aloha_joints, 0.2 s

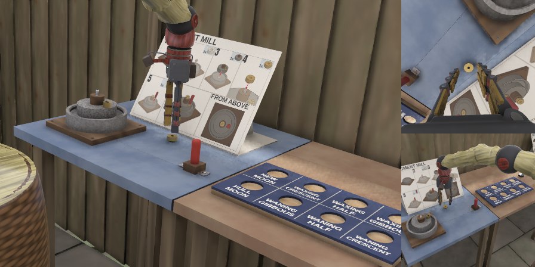R joints -6 53 32 32 0 62 55, 826 83 58, 0 0 -100, 75 66 0, 48. Torso joints 252. Base. Camera -421 -713 545, 82 47 -33, 52 -85 8
[-0.101, 0.930, 0.563, 0.553, 0.005, 1.088, 0.953, 0.37, 0.252, 0.000, 0.000, 0.000]

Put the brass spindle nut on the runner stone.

[-0.101, 0.956, 0.558, 0.542, 0.005, 1.076, 0.955, 0.37, 0.252, 0.000, 0.000, 0.000]
